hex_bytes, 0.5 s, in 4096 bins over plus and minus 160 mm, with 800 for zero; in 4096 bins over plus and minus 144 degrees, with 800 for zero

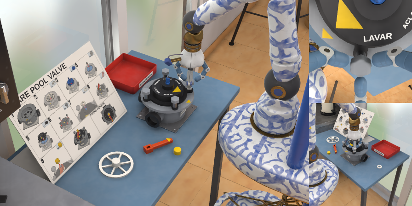R 128 1066 1378, 0 100 0, 15 0 99, 34, tips 0 -25 133, 22 12 133, -22 13 132. Base. Camera 1195, 0 64 76, 100 0 0

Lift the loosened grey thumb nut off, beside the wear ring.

8027FE7FC7FE7FDA86D438008447FF7C47E68018337E3809800800800
